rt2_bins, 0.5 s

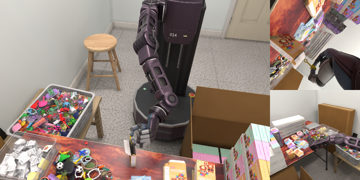R 749 -135 138, 44 -89 -11, 89 45 -5, 4, tips 15 25 91, 16 47 93, 6 37 56, -8 35 50, -18 34 46. Camera 1142 -53 728, -73 -13 -67, -18 98 1

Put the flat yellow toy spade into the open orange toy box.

0 129 131 122 126 127 131 253 128 128 128 128 128 128 128 128 128 128 128 128 128 128 128
